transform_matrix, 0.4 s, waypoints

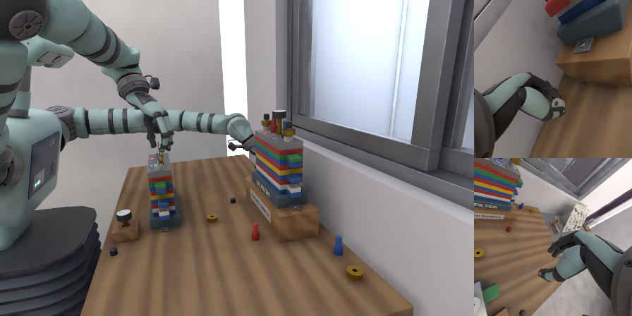R 432 -179 1042, 0 1 -100, 50 -86 0, 35, tips 13 16 105, 19 63 105, 6 63 106. L 763 66 834, 0 0 -100, -86 51 -1, 14, tips 13 -23 104, 20 -50 105, 6 -51 105. Base. Camera 450 -800 1180, 23 93 -28, 97 -25 -5
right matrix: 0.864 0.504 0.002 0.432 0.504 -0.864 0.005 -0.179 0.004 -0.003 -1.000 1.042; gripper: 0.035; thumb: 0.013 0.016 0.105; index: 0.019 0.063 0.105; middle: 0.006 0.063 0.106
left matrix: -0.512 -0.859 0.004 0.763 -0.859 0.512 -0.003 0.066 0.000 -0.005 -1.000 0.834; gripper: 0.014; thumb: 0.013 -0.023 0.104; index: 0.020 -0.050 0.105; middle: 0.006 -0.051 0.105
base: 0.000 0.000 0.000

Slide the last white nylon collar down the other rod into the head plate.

right matrix: 0.864 0.504 0.003 0.431 0.504 -0.864 0.004 -0.179 0.004 -0.002 -1.000 1.043; index: 0.019 0.064 0.105; middle: 0.005 0.064 0.106
left matrix: -0.818 -0.575 0.000 0.690 -0.575 0.818 -0.006 0.068 0.004 -0.005 -1.000 0.897; gripper: 0.000; thumb: 0.014 -0.034 0.102; index: 0.019 -0.045 0.104; middle: 0.005 -0.047 0.103
